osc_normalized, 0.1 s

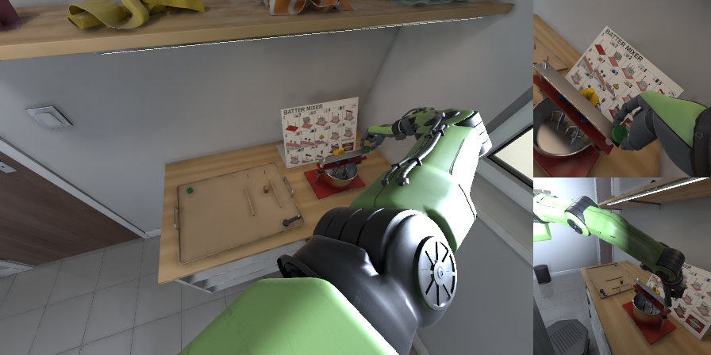R 254 -766 196, 1 1 -100, 98 -20 1, 2, tips 0 35 124, 30 59 125, 7 45 70, -10 42 61. Base. Head -41 53. Camera 106 -49 739, 46 -40 -80, -65 -76 0

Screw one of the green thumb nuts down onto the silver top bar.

[0.000, 0.000, 0.000, 0.000, 0.000, 0.000, 1.00, 0.000, 0.000, 0.000, -0.006, 0.000, 0.000, 0.000, 0.000, 0.000, 0.000, 0.000, 0.000, 0.000, 0.000, 0.000, 0.000, 0.000]
